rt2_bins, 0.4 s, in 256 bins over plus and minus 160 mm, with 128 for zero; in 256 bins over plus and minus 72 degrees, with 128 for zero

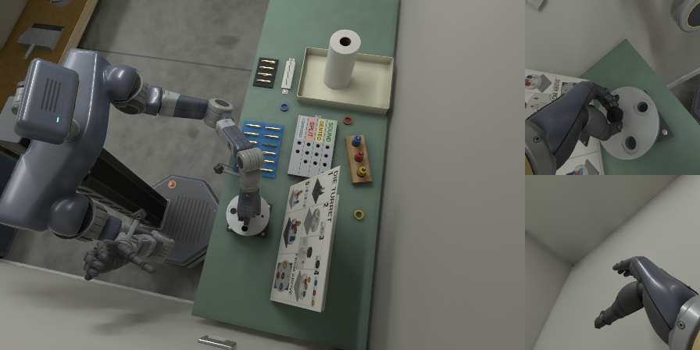R 350 -304 557, 82 -26 50, -52 -1 85, 96, tips 15 -12 123, 21 106 124, 4 106 125, -13 107 122, -28 104 102. L 500 -48 100, 0 1 -100, -6 100 1, 26, tips 16 -27 124, 24 -68 125, 6 -68 125, -10 -40 60, -21 -39 55. Base. Camera 680 -303 1271, -12 32 -94, 98 20 -6

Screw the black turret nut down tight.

0 128 128 128 128 128 128 0 128 128 128 128 128 128 128 128 128 128 128 128 128 128 128 129 128 128 127 128 60 223 127 135 130 128 125 129 128 124 130 128 127 126 127 127 126 128 128 128
